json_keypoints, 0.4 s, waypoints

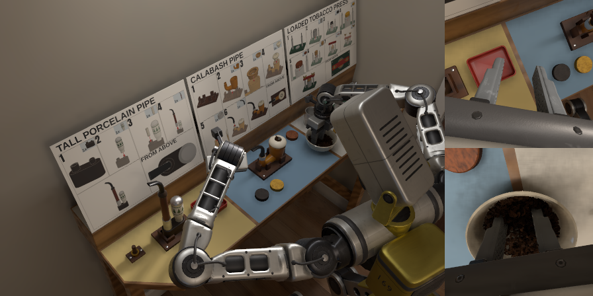R 528 -191 24, 0 0 -100, 25 -97 0, 32. L 425 263 185, 50 -19 -85, -35 -94 0, 37. Base. Camera -312 658 1109, 63 -33 -70, -47 -88 0
{"right": {"points": [527.9, -191.0, 143.7, 521.7, -165.6, 23.7, 534.8, -216.4, 23.7]}, "left": {"points": [365.3, 285.0, 286.8, 415.5, 235.8, 185.4, 435.4, 289.3, 185.3]}, "base": [0.0, 0.0, 0.000]}

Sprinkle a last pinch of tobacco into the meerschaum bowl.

{"right": {"points": [527.9, -191.2, 142.4, 524.7, -177.3, 22.5, 531.8, -204.8, 22.4]}, "left": {"points": [365.6, 284.9, 286.7, 415.7, 235.7, 185.3, 435.6, 289.3, 185.2]}}
